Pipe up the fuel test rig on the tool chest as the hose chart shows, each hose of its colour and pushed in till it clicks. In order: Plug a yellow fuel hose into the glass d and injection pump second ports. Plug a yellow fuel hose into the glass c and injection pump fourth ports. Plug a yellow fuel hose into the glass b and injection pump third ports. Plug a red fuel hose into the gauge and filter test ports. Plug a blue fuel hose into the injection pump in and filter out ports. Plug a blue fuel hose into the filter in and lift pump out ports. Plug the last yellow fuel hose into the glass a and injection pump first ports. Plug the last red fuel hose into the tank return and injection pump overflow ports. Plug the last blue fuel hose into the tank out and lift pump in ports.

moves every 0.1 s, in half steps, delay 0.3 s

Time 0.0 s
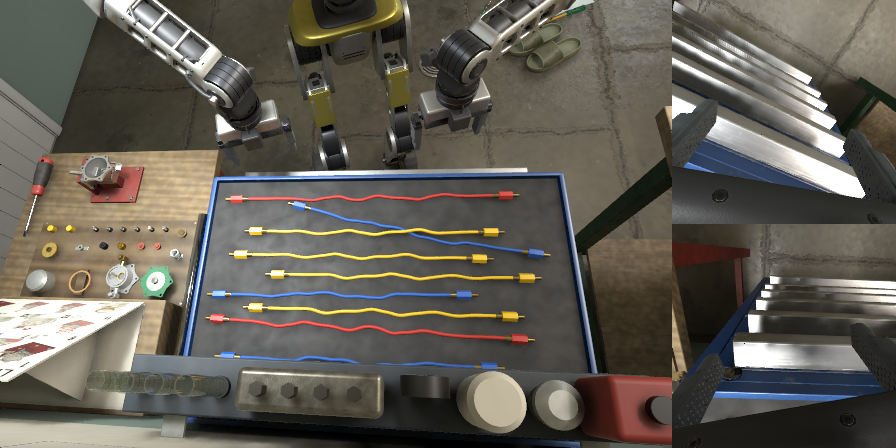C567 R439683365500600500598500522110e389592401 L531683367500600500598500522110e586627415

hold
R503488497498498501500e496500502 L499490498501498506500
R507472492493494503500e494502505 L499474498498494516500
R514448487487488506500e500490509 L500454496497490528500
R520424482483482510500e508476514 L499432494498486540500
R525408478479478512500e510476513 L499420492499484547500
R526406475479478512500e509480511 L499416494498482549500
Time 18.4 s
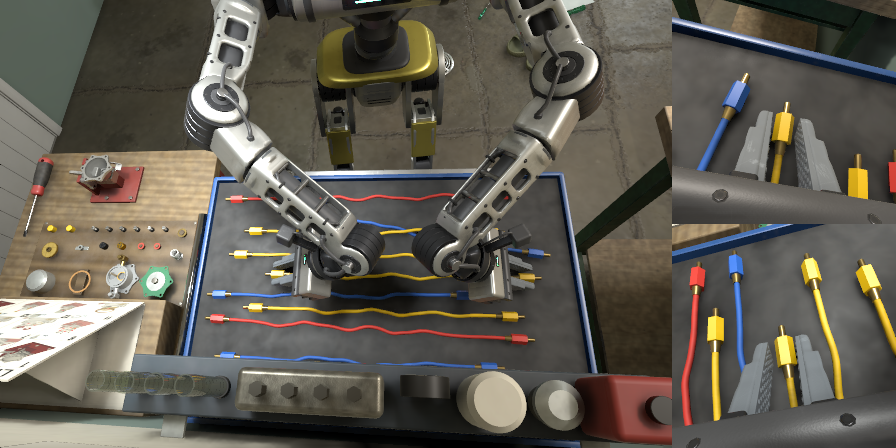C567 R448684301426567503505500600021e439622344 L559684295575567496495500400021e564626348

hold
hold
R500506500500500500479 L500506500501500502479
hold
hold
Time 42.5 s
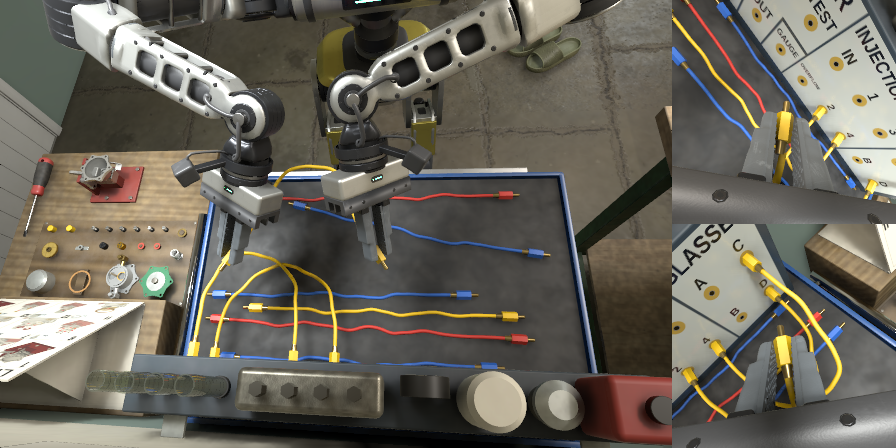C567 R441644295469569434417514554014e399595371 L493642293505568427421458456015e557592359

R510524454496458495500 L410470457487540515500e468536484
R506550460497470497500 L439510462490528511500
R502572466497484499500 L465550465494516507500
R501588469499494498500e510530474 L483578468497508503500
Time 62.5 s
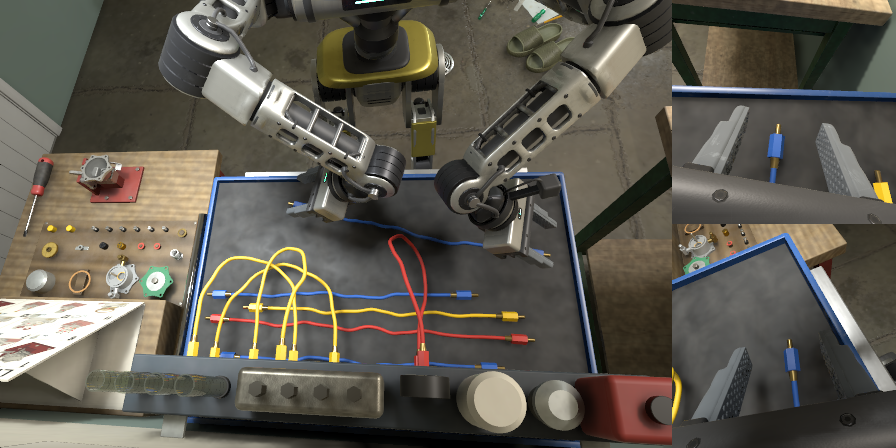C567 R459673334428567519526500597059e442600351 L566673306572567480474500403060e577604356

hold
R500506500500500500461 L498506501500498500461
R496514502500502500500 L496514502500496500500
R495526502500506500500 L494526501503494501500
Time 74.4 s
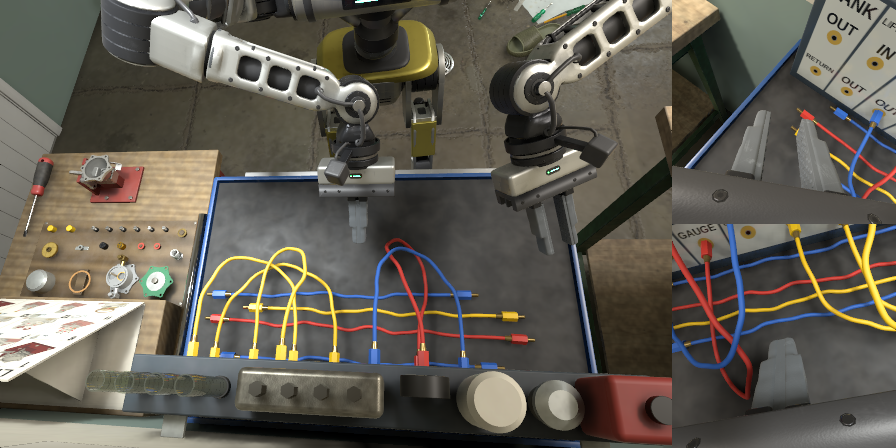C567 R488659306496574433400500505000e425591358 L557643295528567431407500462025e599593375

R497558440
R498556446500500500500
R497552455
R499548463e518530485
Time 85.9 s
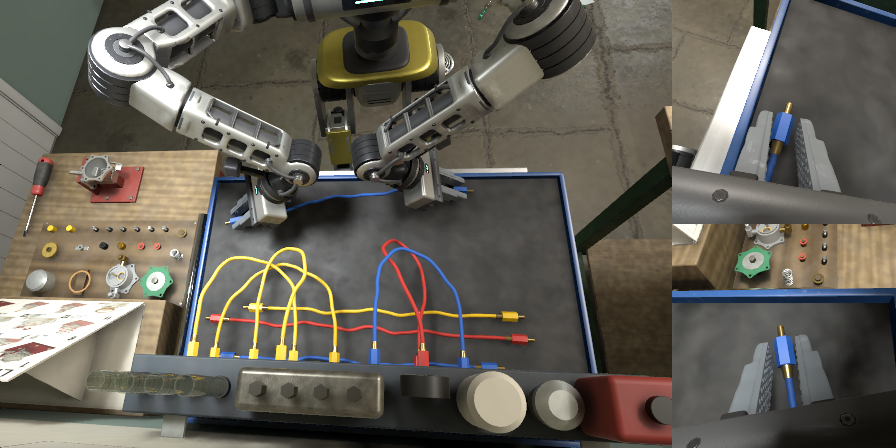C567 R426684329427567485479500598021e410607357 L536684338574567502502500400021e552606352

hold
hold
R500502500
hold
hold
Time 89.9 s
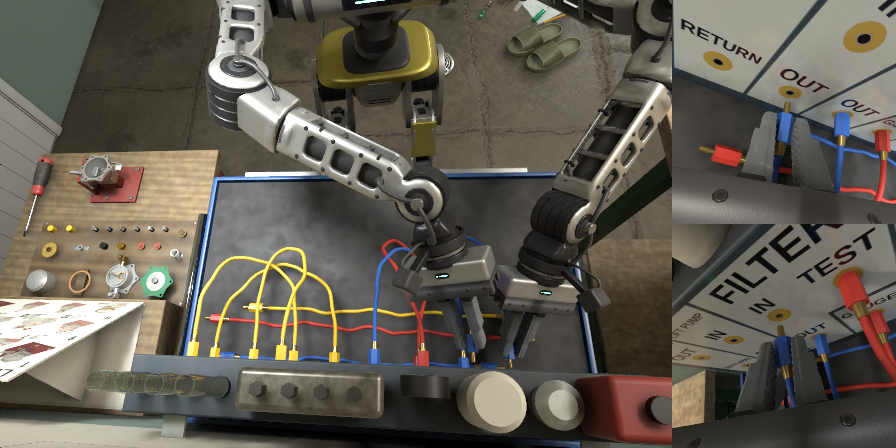C567 R526652264527558423412547504014e451613346 L543672263474562426406466505015e596617361

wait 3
R500502491e507498501 L499502492503502501500
R499502483 L499504483504504500500
R499502478 L498502477
R499502478 L498500477
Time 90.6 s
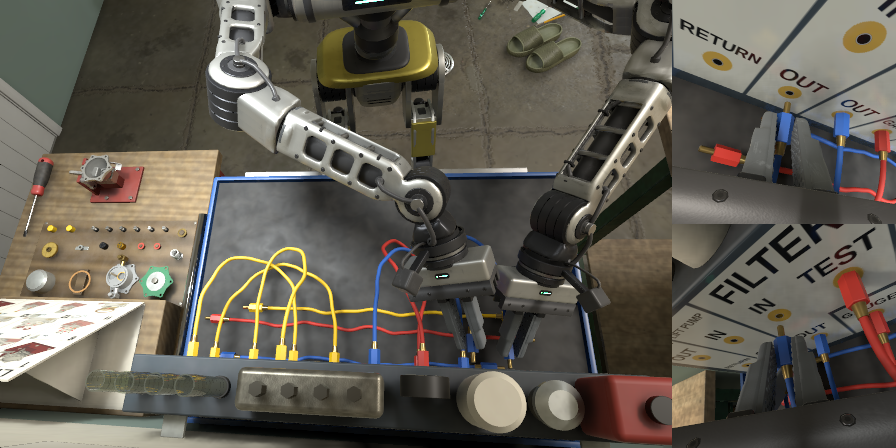C567 R526652264527558423412547504014e451613346 L543672263473562426406466505015e596617361

R500500485
R500500489500500500500 L500502489
hold
hold
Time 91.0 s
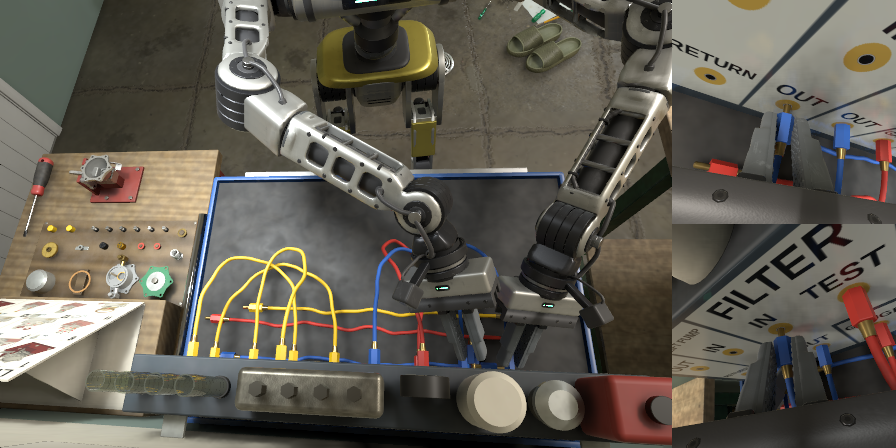C567 R526652261527558424412547504014e454614346 L543672259472564428406466506015e593618359

hold
R500500485 L499502487
R498500477 L497502479
R499500474 L497502475
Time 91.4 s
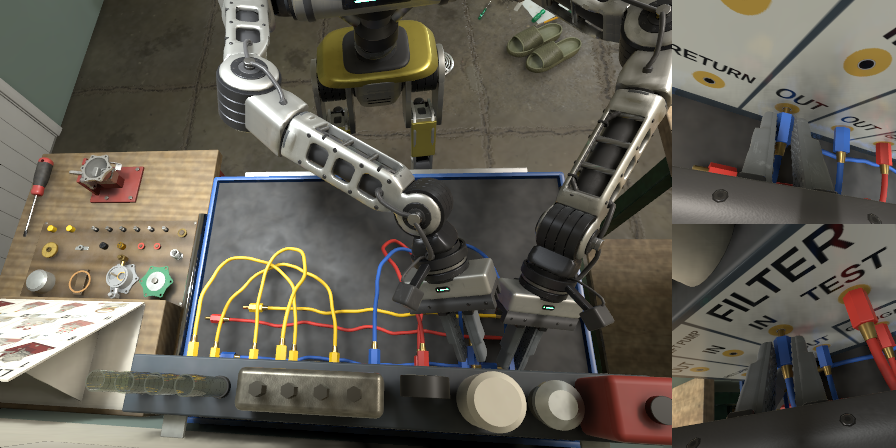C567 R526652260527559424412547505014e454615346 L543672259472564428406466506015e592618359

R498502472 L498502472
R498502472
R500502480
R500500491 L500502489
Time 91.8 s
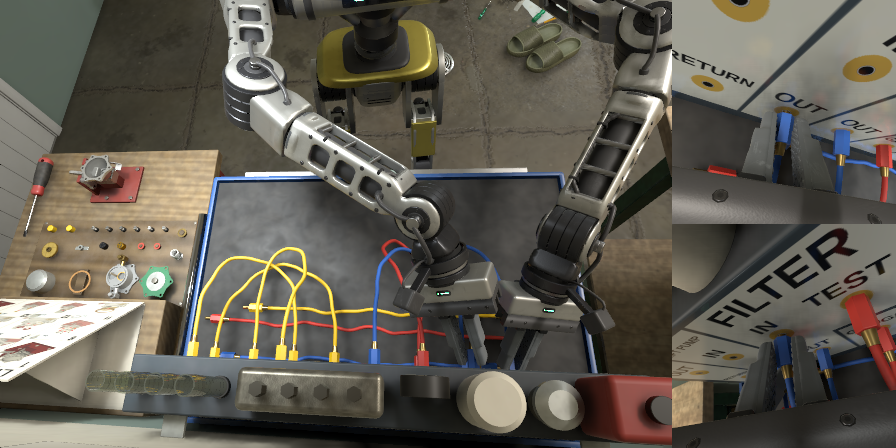C567 R526652259527560425412547505014e456616346 L543672258472565429406466506015e591620358

R501500497 L499502498
R500500500 L500502500
hold
hold
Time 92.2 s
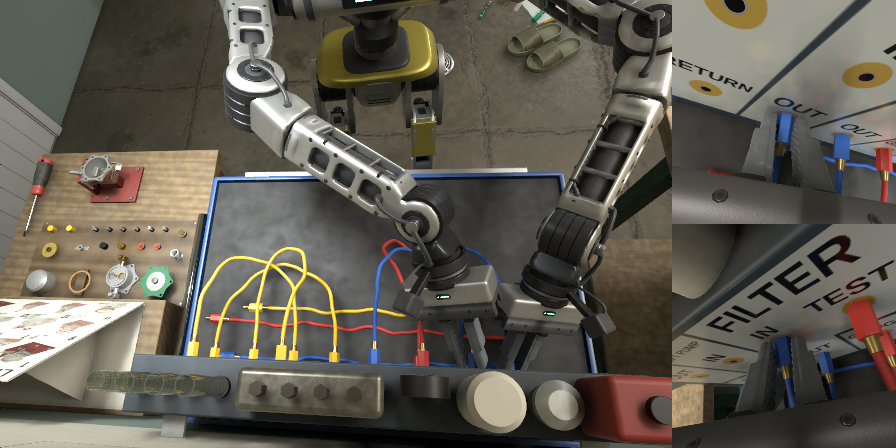C567 R526652258527559424412547505014e456616346 L543672257472564429406466506015e591620358

R499500498500500500510 L499502498500500500510
hold
hold
hold
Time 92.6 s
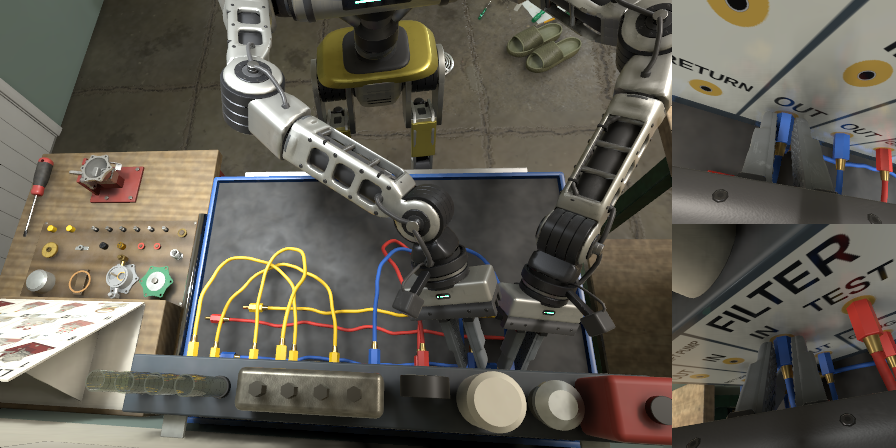C567 R526652258527559424412547504014e455616346 L543672257472564428406466506015e591619358

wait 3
R497492508 L505490506e505486506
R491482519 L509478516
R480462533502500504500 L513458529499496498500
R471446544501500508500e459446512 L516442541500494496500
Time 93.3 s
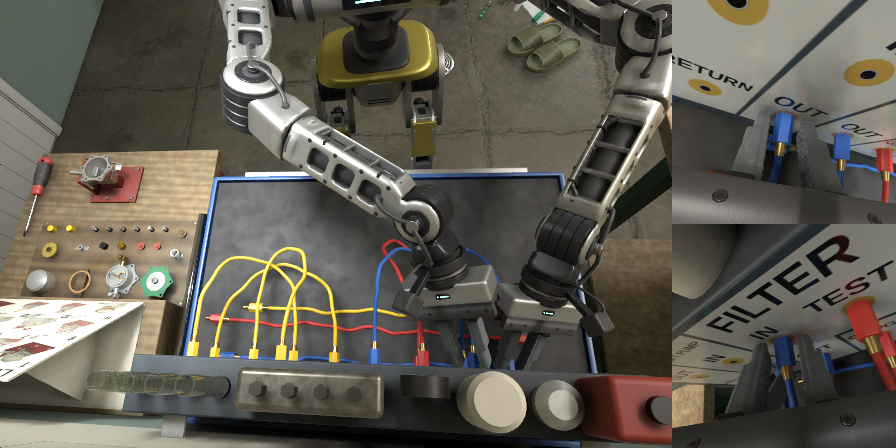C567 R526652258527559424412547504024e455616346 L542672257472564428406466506025e591619358

R461434550503500512500e455436518 L519424546500490491500
R454432554506498517500 L520418548503484488500
R446456555507498521500 L519424551502480486500
R444492556507500521500 L519440551504480485500
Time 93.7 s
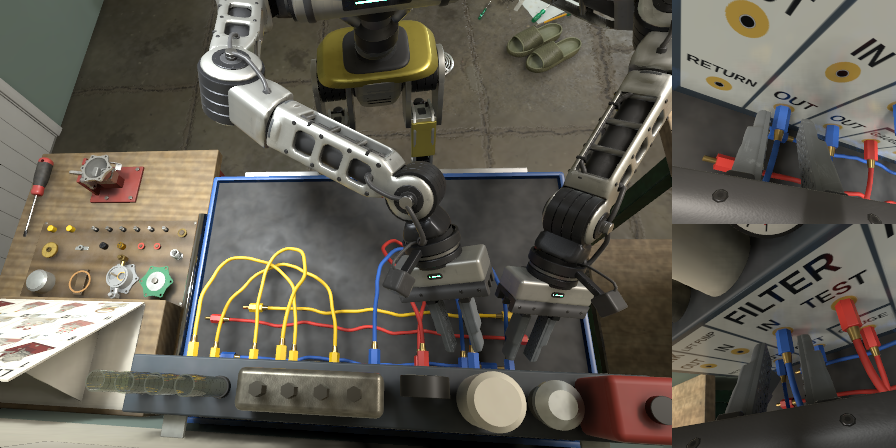C567 R522645264526560424411545505024e448608347 L545664263475564427406467504025e596612363

R444534556508500523500 L520466550503480483500
R443560559508498523475 L520486550503480483500
R438564563507498525500e457490513 L520496555503478483500
R434556567508500527500e462484517 L523494560503476481500e501482513
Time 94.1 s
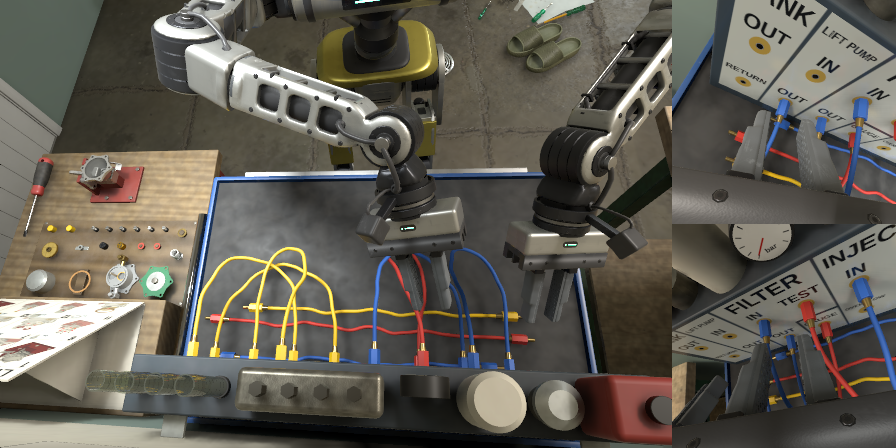C567 R511636276518565426405532505024e438598351 L549648274491567426403477491025e599600370

R437556566507500525500e466490513 L523488560503476481500e499484512
R443560559508500523500e471498509 L519484553503478483500
R456554544508500518500e482502504 L513486538502484486500
R469538529506500513500 L510490526502490490500
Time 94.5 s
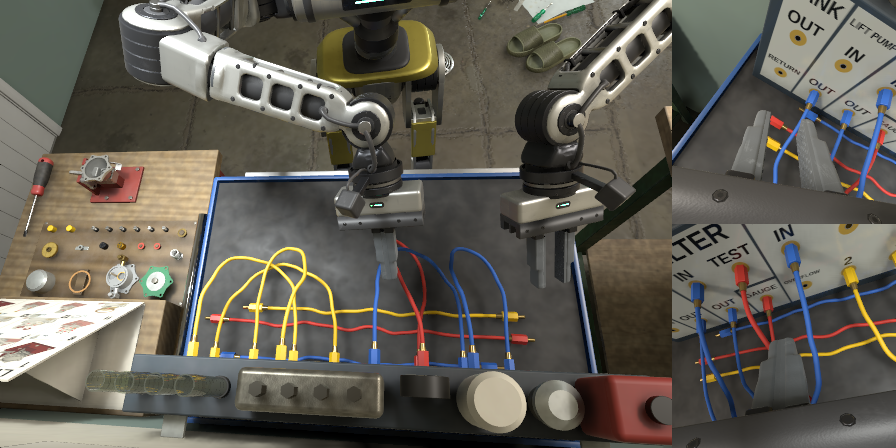C567 R498648290506571430401514506000e429596354 L554646286511568427404489475025e599595374

R485520516 L506494513
R495508504501500502500 L502500504502498499500
R500502500
hold
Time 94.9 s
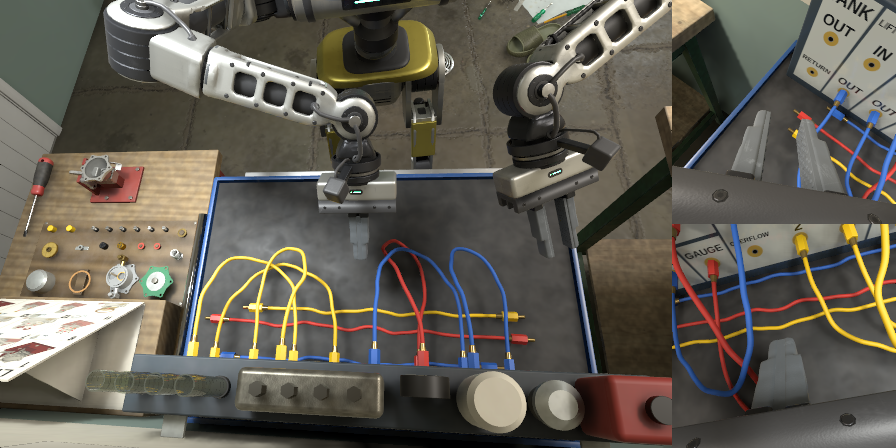C567 R488658300497574433400501505000e424596356 L557643295527566430407499463025e598591376

R501502497
R501512487
R500526471
R501540453
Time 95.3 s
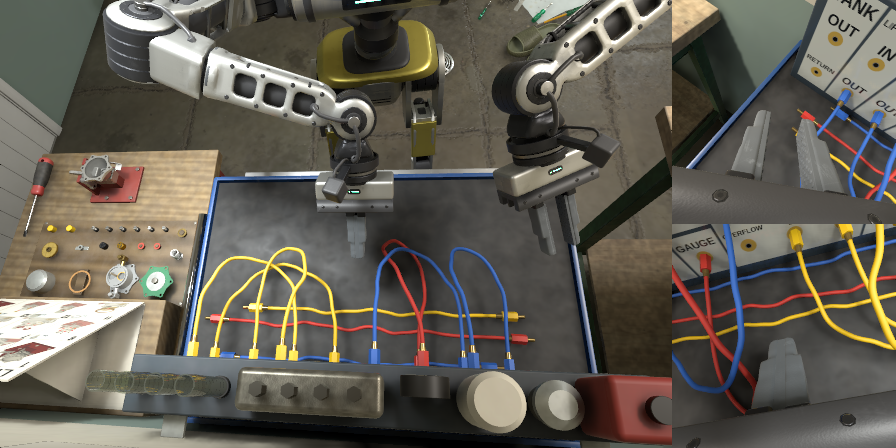C567 R488659300496574433400500506000e424596356 L557643295528567431407500462025e598591376

R502552442 L500500500
R500556441
R498556446
R499550454
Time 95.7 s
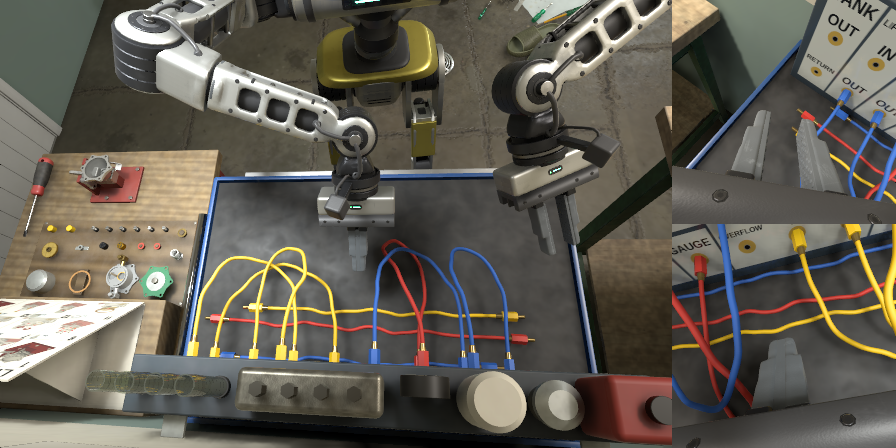C567 R488664294496574433400500506000e425600353 L557643295528567431407500462025e598591376

R499546463
R498538472e514522492
R498532481
R500522489
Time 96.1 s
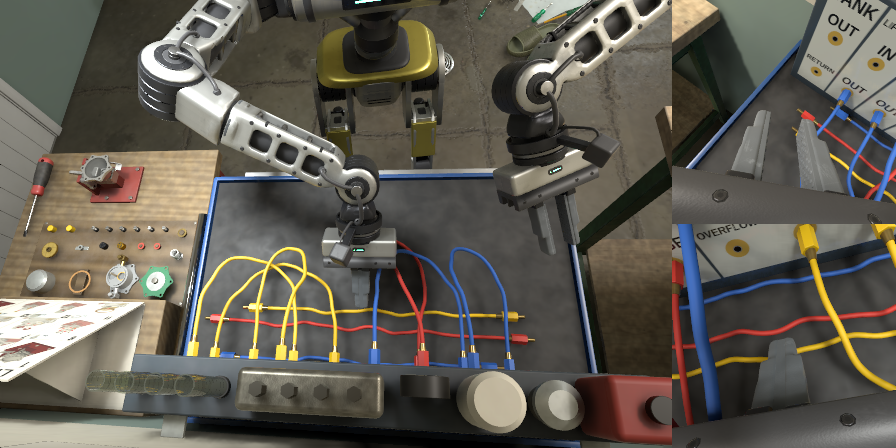C567 R488676283496575433400500506000e429609349 L557643295528567431407500463025e598591376

R499516498 L501500502500496500500
R500510511 L507504510500488500500
R502504523 L515506519500480500500
R503502545504500500500 L521508528500470500500
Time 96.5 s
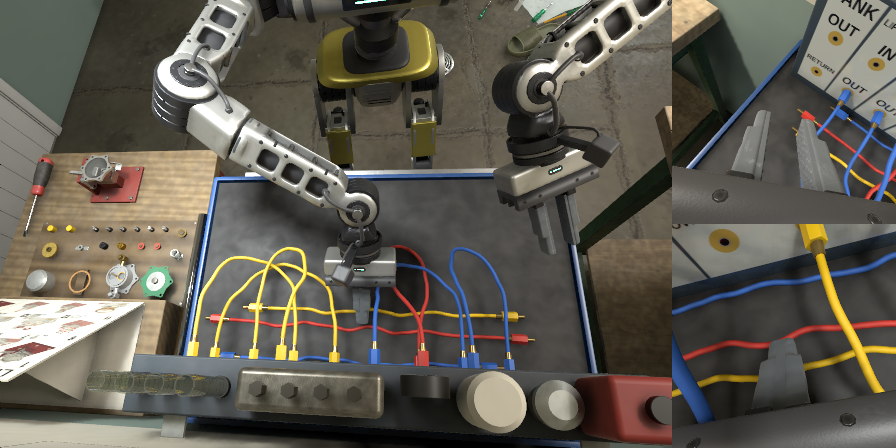C567 R487683278496574433400500506000e432613347 L557643295528567431407500462025e598591376

R504502566509500500500 L525510531500464500500
R506502585513500499500 L526512532500464500500
R506500596515500500500e489474509 L524512533502466499500
R504500601515500500500 L518508525502472499500
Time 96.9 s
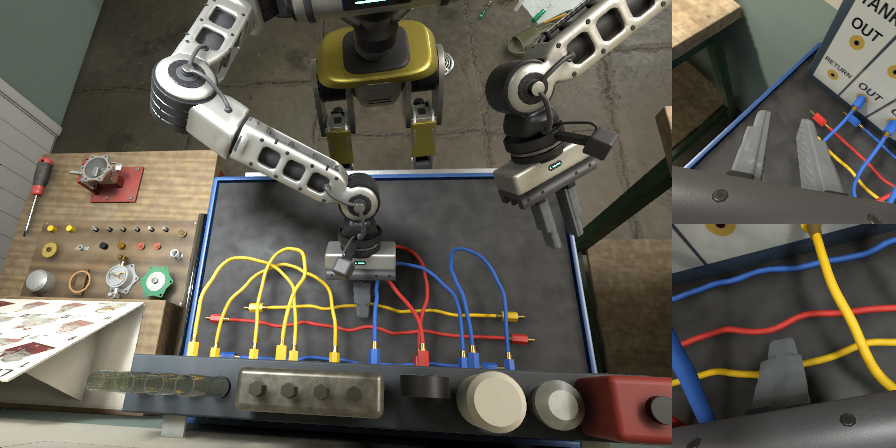C567 R488684283496574433400500505000e430613347 L560644299537567436414499450025e597590375

R504500601513500501500 L512504517500480500500
R506500600513500499500
R508500600511500500500 L501502502
R505500599511502500500
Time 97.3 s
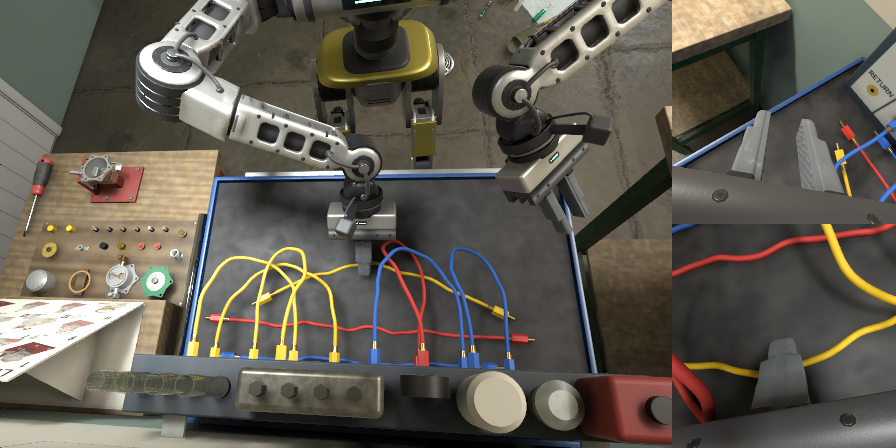C567 R489684303497581441400500505000e427608349 L565646305552567447428500430025e594589374

R506500596511500500500e512486503
R504500577509500500500e514486502 L500500500
R503500556507500501500
R502502530
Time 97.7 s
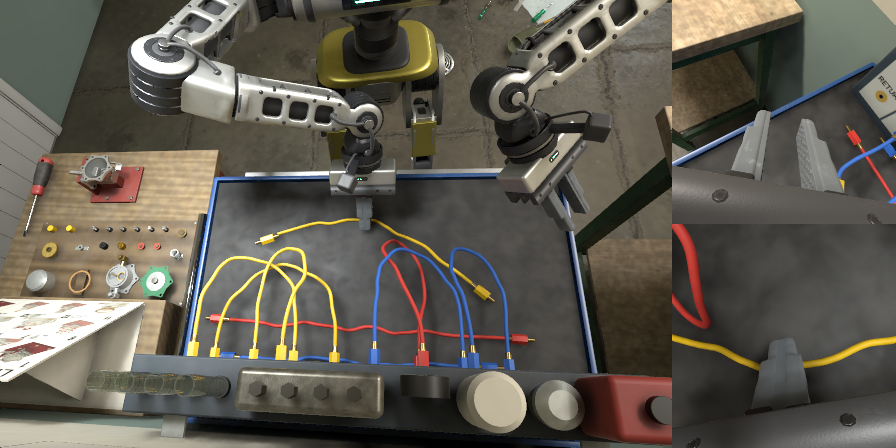C567 R490684325497585447400500505000e427606350 L566646306554567449431500427025e593589373

hold
hold
hold
R498490496500502500500
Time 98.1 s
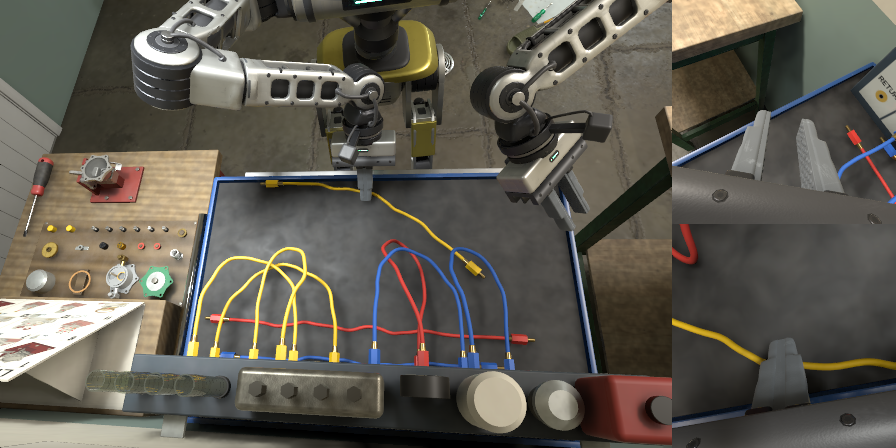C567 R491684337497587452400500505000e429604350 L566646306554567449431500427025e593589373

R493480494500504500500 L496502502
R476470495496514502500 L486504502500498500500
R457468497495526504500 L476506504
R434474505494538507500 L464510508500496500500
R420482512493548510500 L456510509e458492480
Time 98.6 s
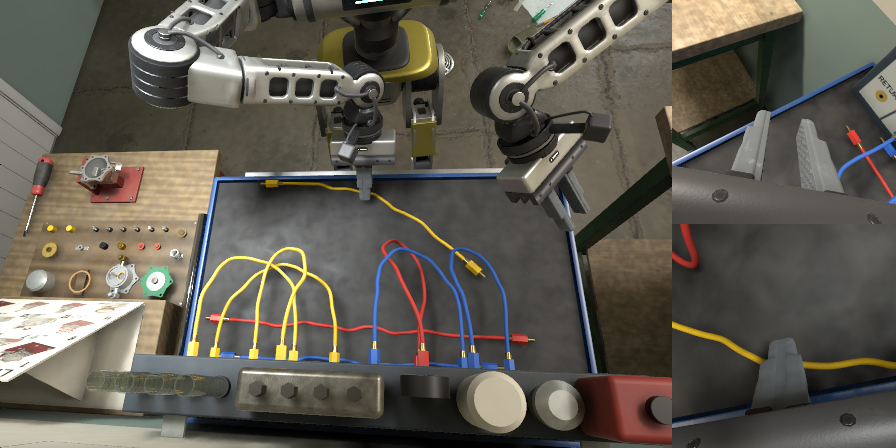C567 R490682337496588452400500507000e428603351 L566647306554567449431500427025e593589373

R413486517492554510500 L450508507499496498500
R412486518492554510500 L450504507500496500500
R412486518493554510500e479486516 L451502509500496500500
R412486518492554510500 L451500509500496500500
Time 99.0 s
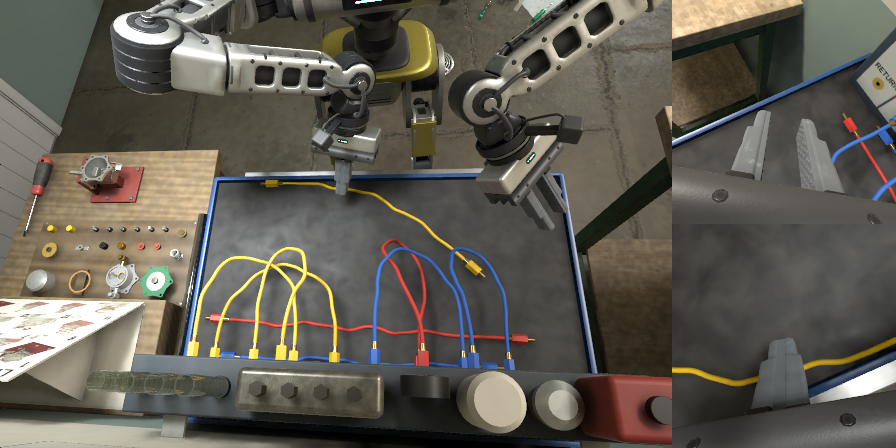C567 R477677338480585451406496532000e424599354 L558648308555567450433500426025e587589370

R414486519492554510500 L451500509500496500500
R414486519492554510540 L451502509500496500526
R413486517493554510540 L451510509500496500500
R414486519493554510540 L452522506500496500500
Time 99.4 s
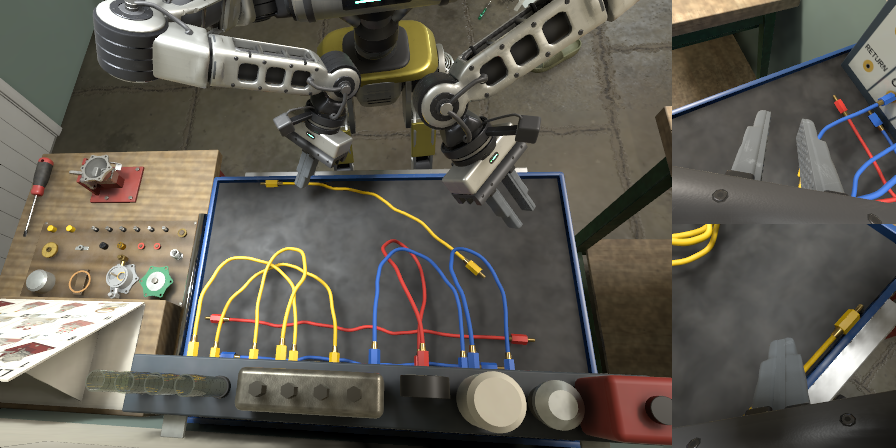C567 R458674342456580459426493567000e419596357 L548649309557567452435500424025e578588366

R420486518492554510520e464498523 L455544507500496500500
R429486517492554510500e472496521 L459564507500496500500e449526475
R448486512493552510500 L471576504500496500500
R469486510493548510500 L482578504
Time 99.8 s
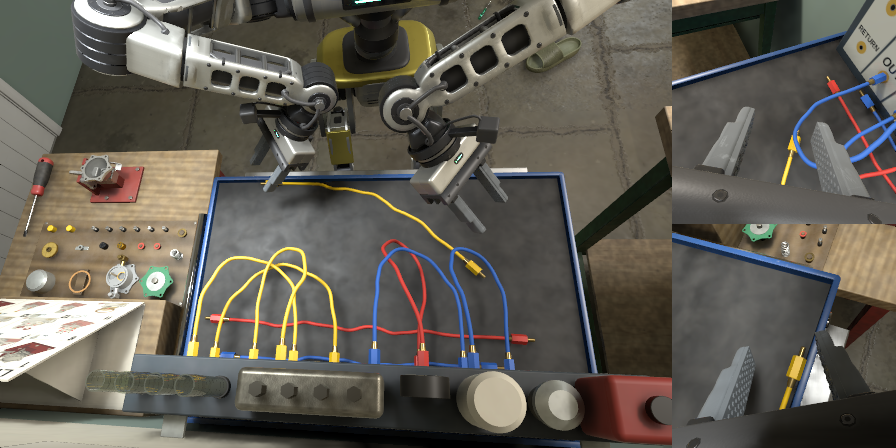C567 R440671346437574477459494591055e410597361 L537651311558567454438500422051e568589362

R487490506495538509500 L492564501500498500500
R496494502496526506500 L498542501
R498496501 L500520500
hold
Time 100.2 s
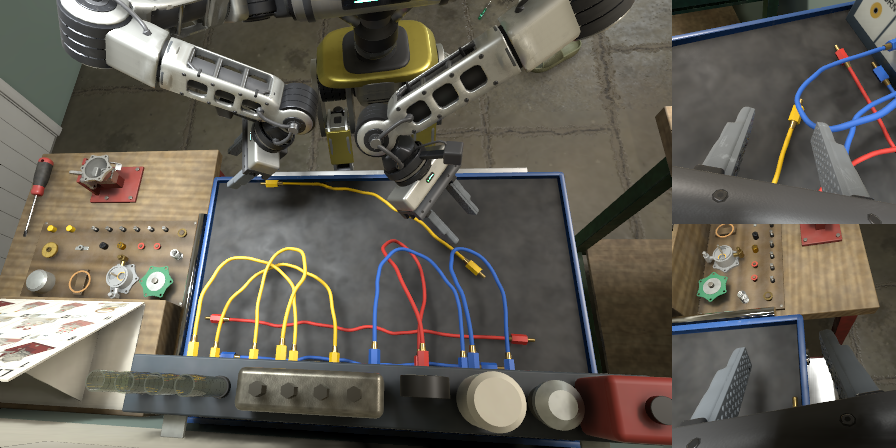C567 R428668349428569499497498600060e406596364 L530666312560567455440500420051e559597356

R501500502500500500500
L500500500
R502500499
L500504500500502500471
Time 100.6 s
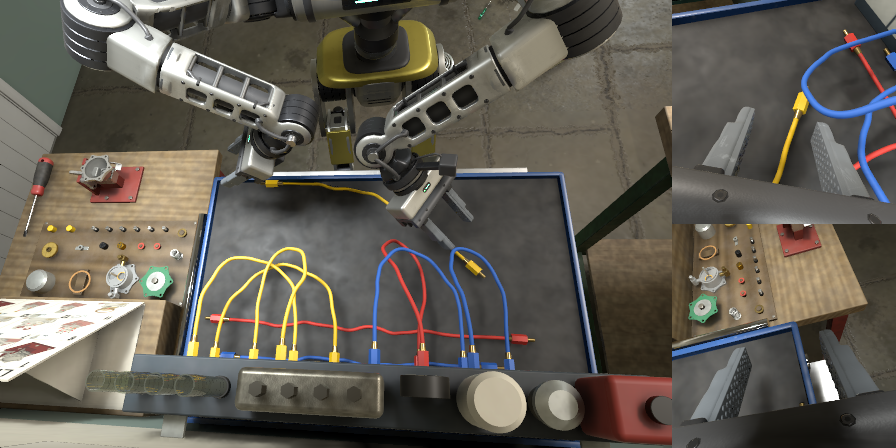C567 R427667349426567507509500600060e407596364 L530672312560566456440500420051e557600354

L496518495501508502500
L493534490501516502500
L491544489500520500500
L492546493500518500500
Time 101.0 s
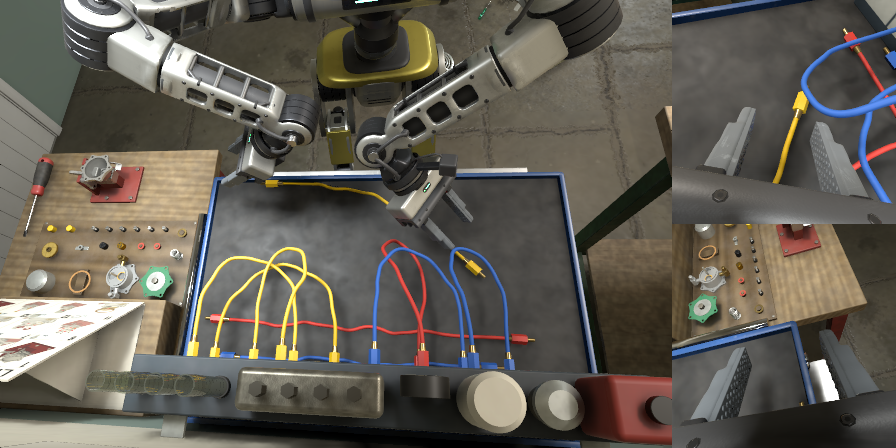C567 R427667349426567507509500600060e407596364 L530673312559567455439500420033e557600354

L494538496500512500500e493514494
L499526498
L500512500
hold
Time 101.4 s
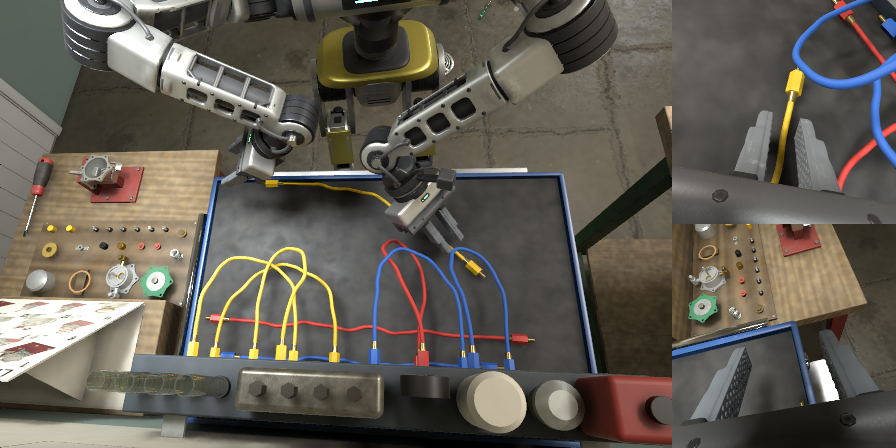C567 R427667349426567507509500600060e407596364 L529682310553567448430500429022e558604353

L500504500501500502479
hold
hold
hold
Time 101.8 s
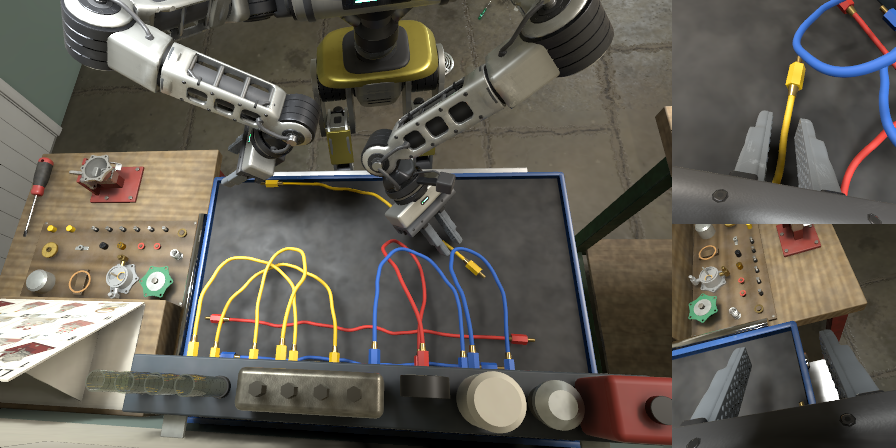C567 R427667349426567507509500600060e407596364 L528684310552567447429500429022e557605352

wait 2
L496500506502496499500
L495496518502492499500
L504494533500476500500
L521494546498460501500
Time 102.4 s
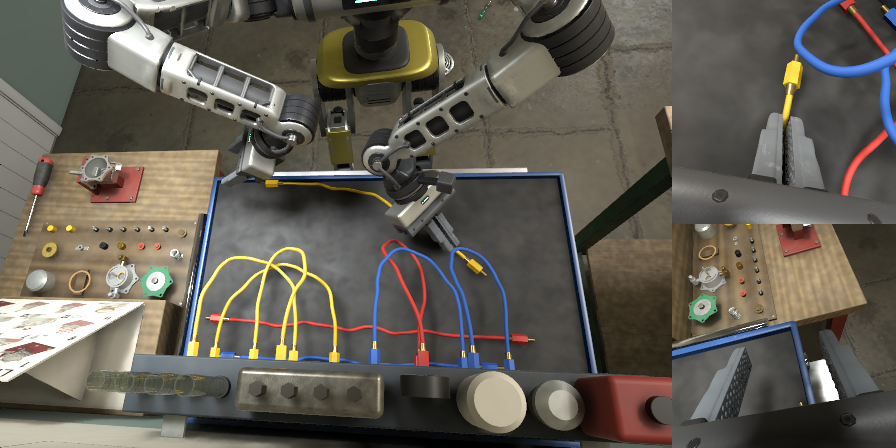C567 R427667349426567507509500600060e407596363 L528684310552567447429500429005e557605352

L532500551500450500500
L536502552502448499500
L531500545502454499500e504506498
L524500533499466498517
